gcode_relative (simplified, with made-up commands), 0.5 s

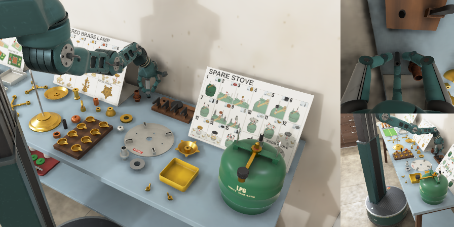R 470 454 39, 0 0 -100, -98 -20 0, 28, tips 0 -22 152, 19 11 153, -20 11 153. Base. Camera 113 -849 928, 27 75 -61, 94 -34 0

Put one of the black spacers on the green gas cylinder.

G91 G1 X0.3 Y0.3 Z-0.3 A0.0 B0.0 C0.0 S16.0
M100 (thumb) 0.0 5.1 0.0
M100 (index) -5.0 -3.1 0.0
M100 (middle) 5.1 -3.1 0.0
